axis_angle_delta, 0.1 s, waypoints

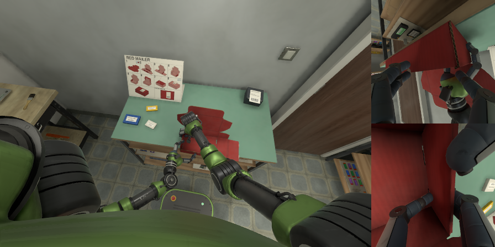R 510 90 26, 6 42 -91, 1 91 42, 4, tips 0 -7 142, 12 13 145, -12 13 145. L 403 51 79, 75 -51 -42, 64 73 25, 89, tips 0 54 145, 12 -53 147, -12 -53 147. Base. Camera 98 13 935, 48 8 -87, 17 -99 0

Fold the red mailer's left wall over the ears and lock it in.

right position: 0.0 0.0 0.0; rotation: -0.89 -0.46 -0.06 0.5; gripper: 0.1; thumb: 0.0 1.0 -0.4; index: 0.0 -1.2 -0.5; middle: 0.0 -1.3 -0.5
left position: -0.1 0.5 -1.0; rotation: 0.04 0.75 0.67 0.2; gripper: 8.9; thumb: 0.0 0.0 0.1; index: 0.0 0.0 0.0; middle: 0.0 0.0 0.0
base: 0.0 0.0 0.0
